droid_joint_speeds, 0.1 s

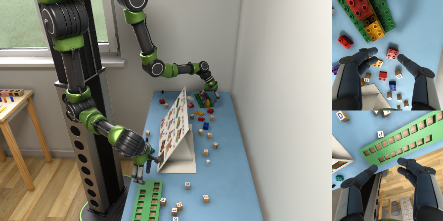R joints 23 -12 110 39 -111 77, 359 -266 907, 0 0 -100, 0 -100 0, 43, tips 0 -31 145, 12 30 147, -12 30 147. L joints 55 8 73 36 -62 112, 389 565 811, -2 0 -100, 100 -2 -2, 43, tips 0 31 145, 12 -30 147, -12 -30 147. Torso joints 752. Base. Camera 783 -926 1693, -37 77 -53, 91 41 -3

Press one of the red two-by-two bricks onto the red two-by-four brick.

[0.00, 0.00, 0.00, 0.00, 0.00, 0.00, 0.65, 0.000, 0.000, 0.000, 0.000, 0.000, 0.000, 0.000, 0.000, 0.000, -0.07, 0.02, -0.15, 0.15, -0.06, -0.40, 0.65, 0.000, 0.000, 0.000, 0.000, 0.000, 0.000, 0.000, 0.000, 0.000, 0.000, 0.000, 0.000, 0.00]
